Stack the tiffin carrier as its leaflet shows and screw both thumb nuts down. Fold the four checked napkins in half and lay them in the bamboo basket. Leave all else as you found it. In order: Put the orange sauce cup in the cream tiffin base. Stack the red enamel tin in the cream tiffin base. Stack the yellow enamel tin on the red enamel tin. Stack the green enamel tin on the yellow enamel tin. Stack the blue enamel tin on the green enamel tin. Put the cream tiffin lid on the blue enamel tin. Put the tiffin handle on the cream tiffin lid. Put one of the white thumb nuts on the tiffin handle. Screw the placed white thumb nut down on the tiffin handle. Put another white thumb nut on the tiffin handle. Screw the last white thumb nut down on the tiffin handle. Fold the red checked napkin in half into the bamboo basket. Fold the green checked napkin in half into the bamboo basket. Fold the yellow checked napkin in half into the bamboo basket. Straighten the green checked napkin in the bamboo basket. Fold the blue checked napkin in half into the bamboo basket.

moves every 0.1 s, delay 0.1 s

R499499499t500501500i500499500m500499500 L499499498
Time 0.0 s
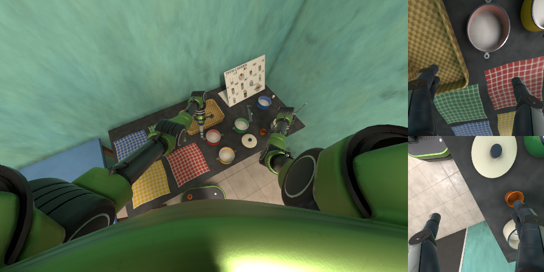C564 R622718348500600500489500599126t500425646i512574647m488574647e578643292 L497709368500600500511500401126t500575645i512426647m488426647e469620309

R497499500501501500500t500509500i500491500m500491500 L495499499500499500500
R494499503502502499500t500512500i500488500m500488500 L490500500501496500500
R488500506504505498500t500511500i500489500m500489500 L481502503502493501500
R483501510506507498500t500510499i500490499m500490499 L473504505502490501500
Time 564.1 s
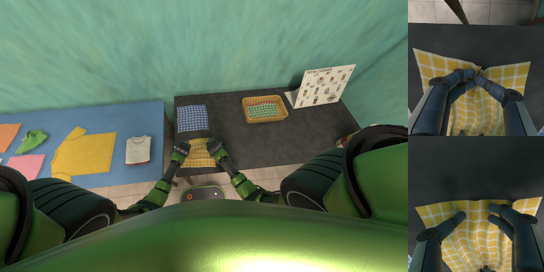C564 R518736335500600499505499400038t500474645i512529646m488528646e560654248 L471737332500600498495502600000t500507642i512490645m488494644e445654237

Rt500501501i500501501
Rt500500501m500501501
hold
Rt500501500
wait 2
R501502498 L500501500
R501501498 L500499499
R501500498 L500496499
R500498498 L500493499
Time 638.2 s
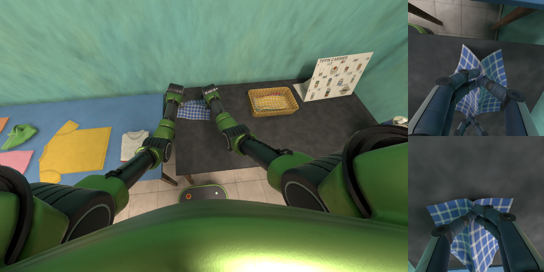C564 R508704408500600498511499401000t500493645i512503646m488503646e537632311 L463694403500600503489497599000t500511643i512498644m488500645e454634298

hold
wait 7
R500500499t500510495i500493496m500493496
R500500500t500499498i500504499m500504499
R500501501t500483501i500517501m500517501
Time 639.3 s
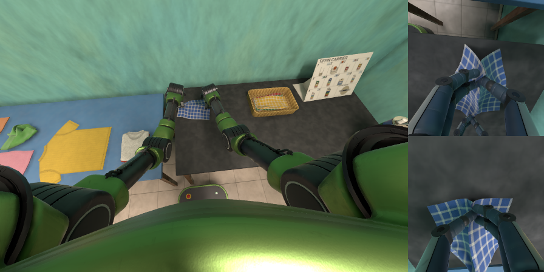C564 R508704408500600498511498401000t500493645i512503646m488503646e537631311 L463694403500600503489497599000t500511643i512498644m488500645e454634298

R499501501t500480501i500523501m500522501
R499502502t500478501i500522501m500522501
R498503502i500515500m500515500
R498503503
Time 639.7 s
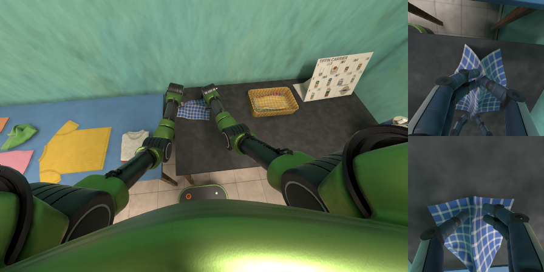C564 R508705409500600498511499401037t500472645i512525647m488525647e537630312 L463694403500600503489497599000t500511643i512498644m488500645e454634298

R498503502t500498500
R498501503
R499501502
R499501501
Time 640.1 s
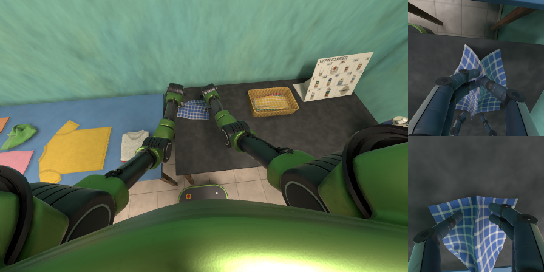C564 R507706411500600498511498401046t500468645i512531647m488531647e536628314 L463694403500600503489497599000t500511643i512498644m488500645e454634298

hold
R500499500
hold
hold
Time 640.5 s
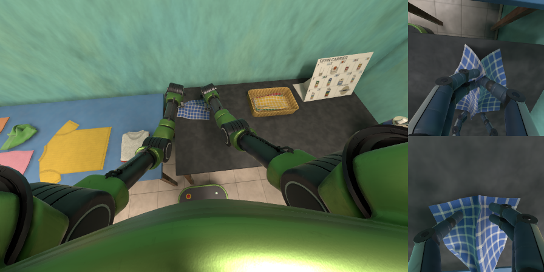C564 R507706411500600498511498401046t500468645i512531647m488531647e536627315 L463694403500600503489497599000t500511643i512498644m488500645e454634298

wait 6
R500500499t500503500i500497500m500497500
R500502499t500505500i500495500m500495500
R500503499m500495500
R500505499t500501500i500499500m500499500
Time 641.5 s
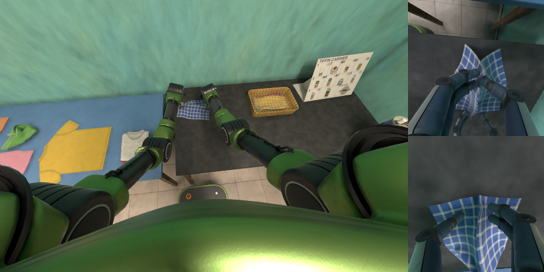C564 R507707412500600498511498401038t500472645i512527647m488527647e535627316 L463694403500600503489497599000t500511643i512498644m488500645e454634298

R500507499t500504499i500497499m500497499
R500508499t500502500i500498500m500498500
R501507498t500504499i500497499m500497499
R500506499t500508498i500494499m500493499
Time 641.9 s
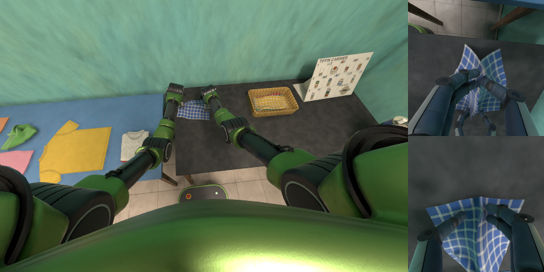C564 R507710412500600498511498401033t500475645i512525646m488525646e535625317 L463694403500600503489497599000t500511643i512498644m488500645e454634298

R501505498t500501500i500499500m500499500
R500503498t500504500i500497500m500497500
Rt500496502i500503501m500503501
R500500498
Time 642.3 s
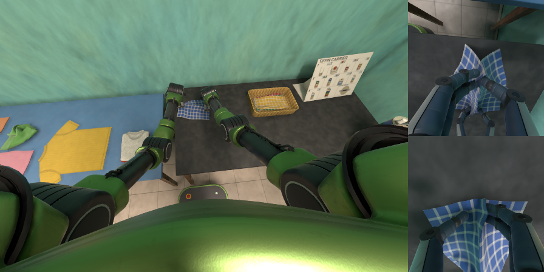C564 R507712412500600498511499401027t500478645i512522646m488522646e535624318 L463694403500600503489497599000t500511643i512498644m488500645e454634298

Rt500496501
hold
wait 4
R501497498
hold
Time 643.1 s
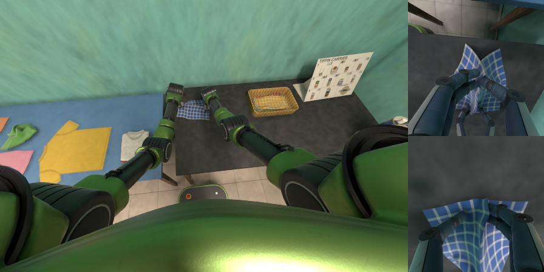C564 R507712412500600499511499401033t500475646i512525646m488524646e534624318 L463694403500600503489497599000t500511643i512498644m488500645e454634298

R501498497
hold
hold
hold
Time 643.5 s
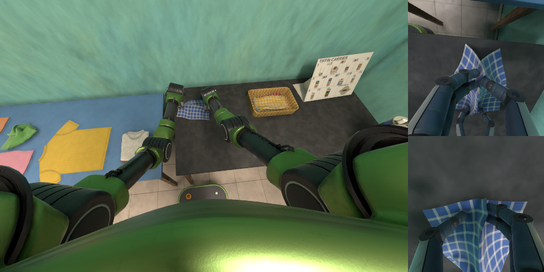C564 R507712411500600498511498401033t500475646i512525646m488524646e535624318 L463694403500600503489497599000t500511643i512498644m488500645e454634298

hold
R500500498
R500501498
R500502498
R501502498
R501503498
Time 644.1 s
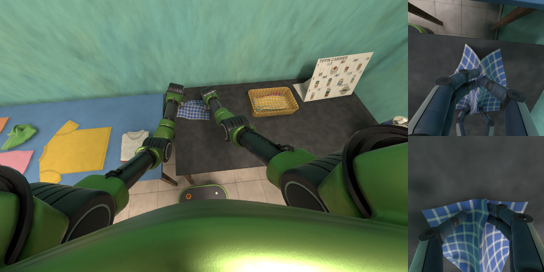C564 R507712412500600499511499401033t500475645i512525646m488524646e534624318 L463694403500600503489497599000t500511643i512498644m488500645e454634298

hold
hold
hold
Ri500499500
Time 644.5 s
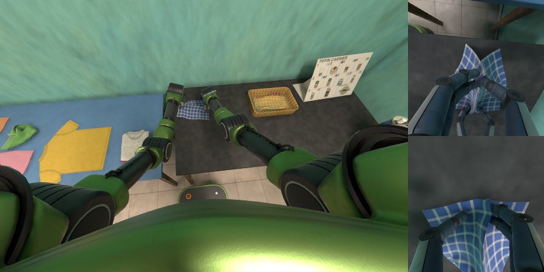C564 R507712412500600499511499401032t500476645i512525646m488524647e534623319 L463694404500600503489497599000t500511643i512498644m488500645e454634299

Rt500498501
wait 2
Rt500504500i500495500m500495500
R501502497
R501501497t500504500m500495500
Rt500499500i500499500m500495500
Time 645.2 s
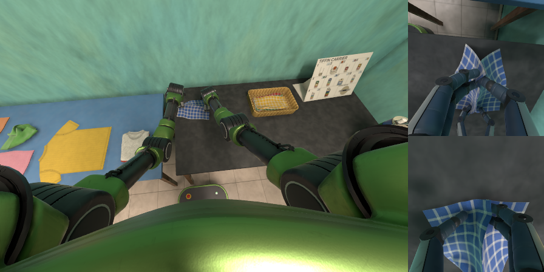C564 R507712412500600499511499401028t500477645i512523647m488520647e534623319 L463694404500600503489497599000t500511643i512498644m488500645e454634298

Rt500499500i500501500m500495500
Rt500499500m500495500
Rm500495500
Rm500495500
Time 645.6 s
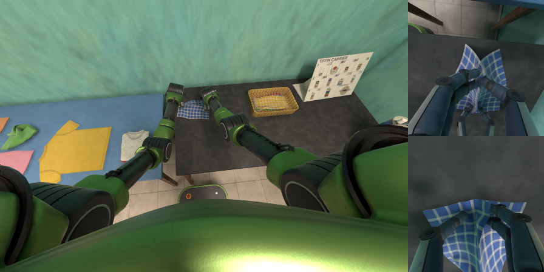C564 R507712412500600499511499401026t500476645i512523647m488514647e534623319 L463694404500600503489497599000t500511643i512498644m488500645e454634298

R501502497m500495500
R501502497m500494500
Ri500499500m500498499
Rt500506499i500495499m500495498
R501501498t500511497i500491498m500491497
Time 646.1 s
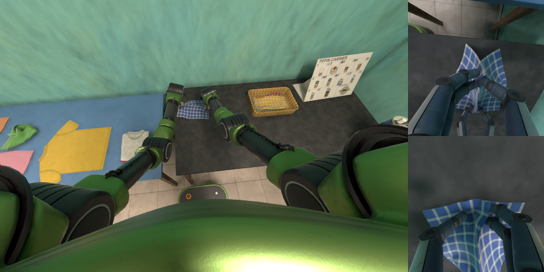C564 R507712412500600499511499401025t500476645i512523647m488513647e534623320 L463694404500600503489497599000t500511643i512498644m488500645e454634299

R501501497499500499500t500513496i500490497m500490496
Rt500512496i500492498m500492497
Rt500508498i500493499m500494498
R501500497i500495499
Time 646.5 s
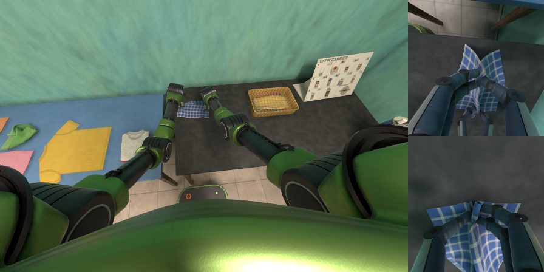C564 R507713412500600498511498401003t500488642i512514644m488503643e534622319 L463694403500600503489497599000t500511643i512498644m488500645e454634298

Rt500504499i500496499m500495499
Rt500504499i500496499m500494499
hold
Rt500505499m500494498
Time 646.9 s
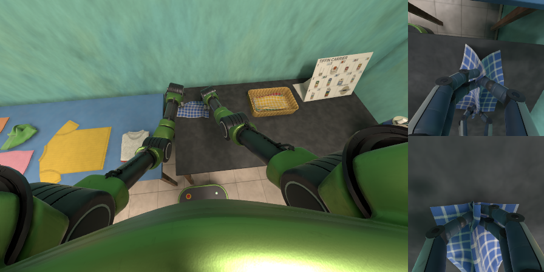C564 R507713412500600498511498401000t500489642i512509644m488503645e534622320 L463694404500600503489497599000t500511643i512498644m488500645e454634298

R501501498i500497500m500493498
Rt500506498
Ri500497499
Rt500507498i500497499m500492497
Ri500497499
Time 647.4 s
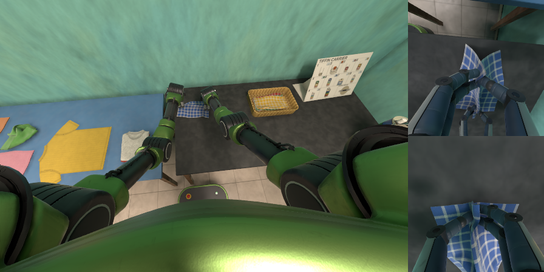C564 R507713412500600498511498401000t500490643i512508644m488503645e534622320 L463694404500600503489497599000t500511643i512498644m488500645e454634299

hold
Rt500507497i500496499m500491497
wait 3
Rt500508497
hold
hold
Rm500490496
hold
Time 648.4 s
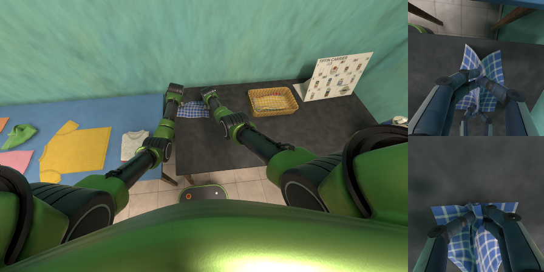C564 R507713412500600498511498401000t500490643i512507644m488503646e534622320 L463694404500600503489497599000t500511643i512498644m488500645e454634299

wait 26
R501499496 L499498499501500500500
R501496496501500500500 L499497499
R501492496 L498495499
R501487497i500497499 L498493499501500501500
R501482496501500500500 L497491499502500501500
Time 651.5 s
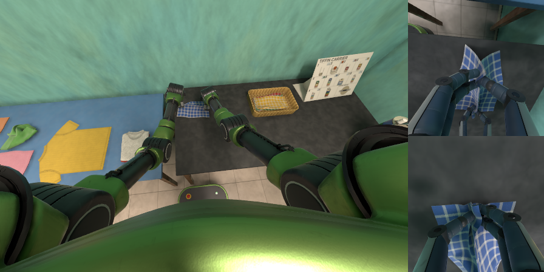C564 R507711411500600499511499401000t500491643i512506644m488503646e535625316 L463693403500600504489496599000t500511643i512498644m488500645e454635297

R501478496502500500500 L497491498503500501500
R501474496502500500500 L496489498503500500500
R501470495502500500500 L496488498503500500500
R501467493503500500500 L496487496503500500500
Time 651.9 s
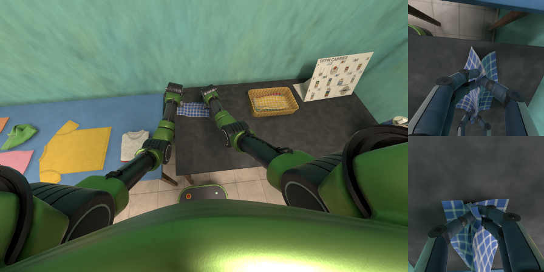C564 R507705411500600501511501401000t500491643i512506644m488503646e536630312 L461690403499600507489493599000t500511643i512498644m488500645e454636296

R501464491504500501500 L497487494503500500500
R502460488505500501500 L498485492
R502458484505500501500 L499484490
R503459479505500500500t500507497 L501484485499500500500
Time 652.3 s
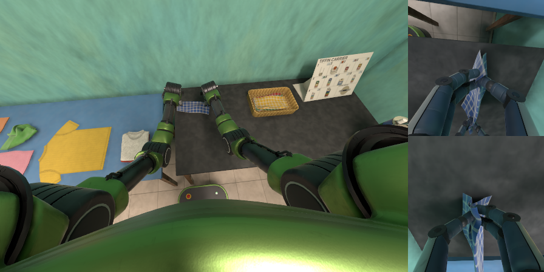C564 R508693408499600505511505401000t500491643i512506644m488503646e539637304 L460686402499600509489490599000t500511643i512498644m488500645e453638292

R503463475504500500500 L502484479
R504470468 L504484471498500500500
R505477462500500500500 L504485463
R505484455498500500500 L505486456498500500500
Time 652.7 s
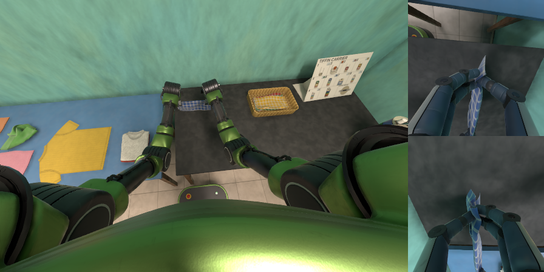C564 R509681400499600510511510401000t500491643i512506644m488503646e541643295 L461681395499600508489492599000t500511643i512498644m488500645e453642287

R505488452 L506488452498500500500
R505490450497500500500 L506490450498500500500
R506491449 L506491449498500500500
R506492449497500499500 L505492449497500500500
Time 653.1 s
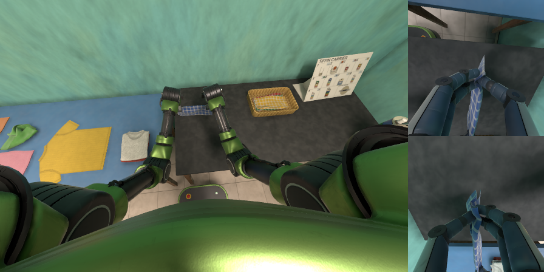C564 R510677385499600508511508401000t500491643i512506644m488503646e544648284 L463677380499600507489493599000t500511643i512498644m488500645e452648275

R506492449497500499500 L505492449
R506492450497500499500 L506492449497500500500
R506492450497500500500 L506492450
R506492451497500500500 L506492451498500500500
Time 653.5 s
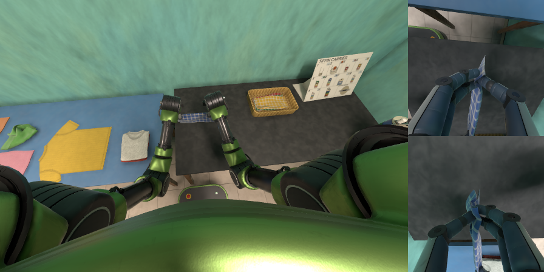C564 R513675369500600506511506401000t500491643i512506644m488503646e548652273 L465675364499600505489495599000t500511643i512498644m488500645e451652263

R505492452 L505493452498500500500
R505493455498500499500 L505493455497500500500
R505493458498500499500 L504493458
R504494462497500500500 L504494462
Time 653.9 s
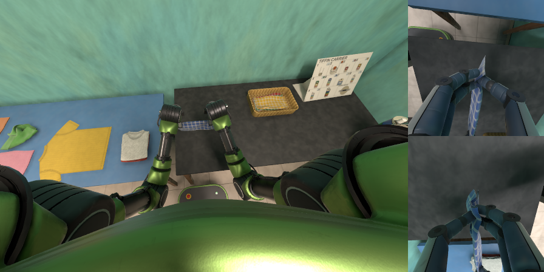C564 R514672354500600504511504401000t500491643i512506644m488503646e551654263 L467672349499600503489497599000t500511643i512498644m488500645e450654253

R504495466 L504495466498500499500
R503495470498500500500 L504495470
R503496473 L503495474
R503496478 L502496477499500500500
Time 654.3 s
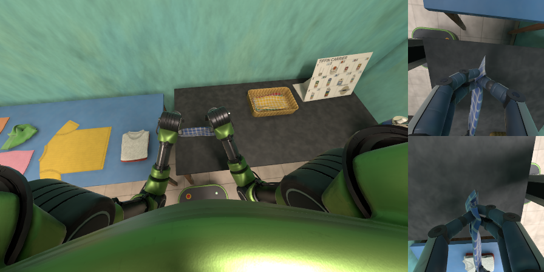C564 R515671343500600501511501401000t500491643i512506644m488503646e555654256 L468671338500600501489499599000t500511643i512498644m488500645e448654245

R502497481499500500500 L502497481
R502497485 L501498485
R501498489499500500500 L501498489499500500500
R501499493
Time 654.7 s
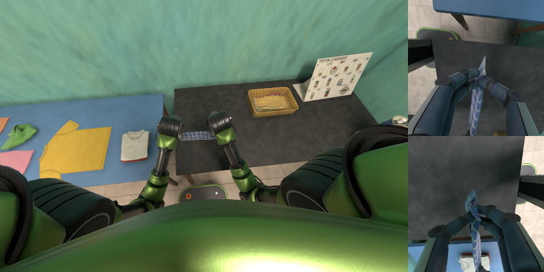C564 R516670337500600501511501401000t500491643i512506644m488503646e557654253 L468670332500600501489499599000t500511643i512498644m488500645e447654242

hold
hold
hold
hold
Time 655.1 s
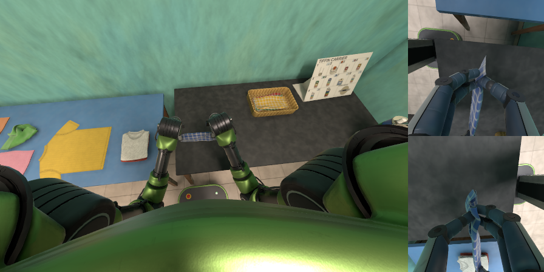C564 R516670336500600500511500401000t500491643i512506644m488503646e557654253 L469670331500600500489500599000t500511643i512498644m488500645e447654241

R500499499
hold
R500500500
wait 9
B500499500
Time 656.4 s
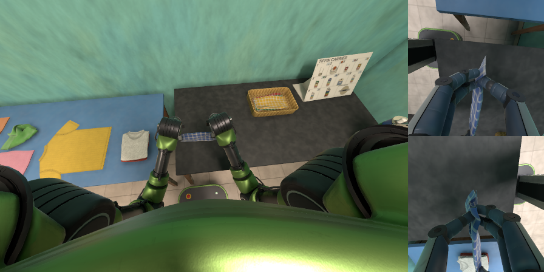C564 R516670336500600500511500401000t500491643i512506644m488503646e557654253 L469670331500600500489500599000t500511643i512498644m488500645e447654241

B500491500
B500477500
B501463500
B501452500
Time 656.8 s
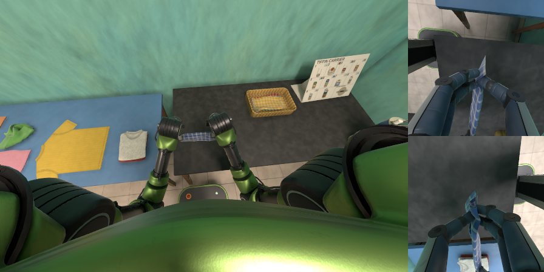C564 R518670336501600500511500401000t500491643i512506644m488503646e560654253 L470670331501600500489500599000t500511643i512498644m488500645e450654242

R506500500 B501447500
L503499499 B501449500
B501457500
B501469500
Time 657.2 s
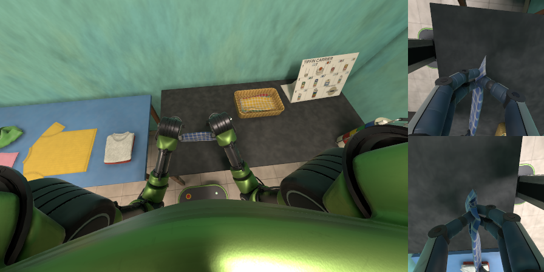C564 R515670336499600500511500401000t500491643i512506644m488503646e554654252 L467670331499600500489500599000t500511643i512498644m488500645e444654241

B501485500
B501494500
B503492500
B505483500
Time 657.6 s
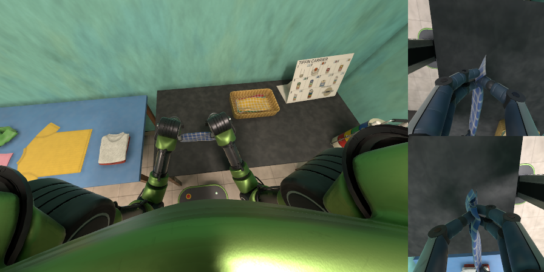C564 R516670336500600500511500401000t500491643i512506644m488503646e558654254 L469670331501600500489500599000t500511643i512498644m488500645e448654242

B508474499
B511465499
B513458499
B515452500
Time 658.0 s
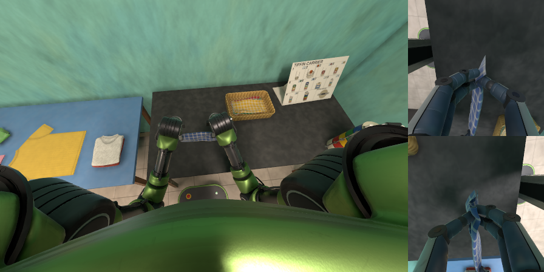C564 R517670336500600500511500401000t500491643i512506644m488503646e557654253 L469670331500600500489500599000t500511643i512498644m488500645e447654242

B516447500
B518442500
B519439499
B520436499
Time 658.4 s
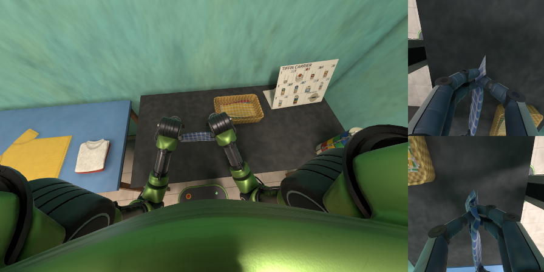C564 R516670336500600500511500401000t500491643i512506644m488503646e557654253 L469670331500600500489500599000t500511643i512498644m488500645e448654242

B520434499
B520433499
B520434499
B520437499
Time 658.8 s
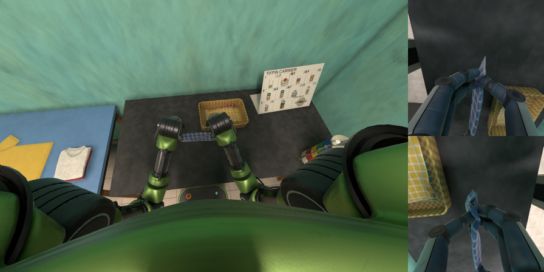C564 R516670336500600500511500401000t500491643i512506644m488503646e556654253 L468670331500600500489500599000t500511643i512498644m488500645e447654241

B519440499
B518443499
B516448500
B514454500
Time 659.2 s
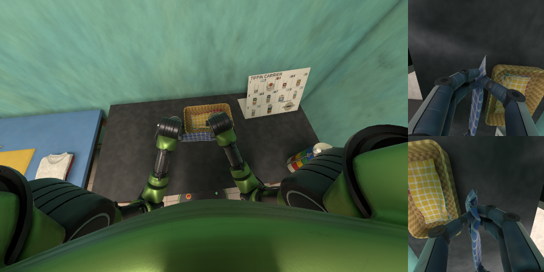C564 R516670336500600500511500401000t500491643i512506644m488503646e556654252 L468670331500600500489500599000t500511643i512498644m488500645e446654241

B512460499
B510468499
B508476500
B505484500
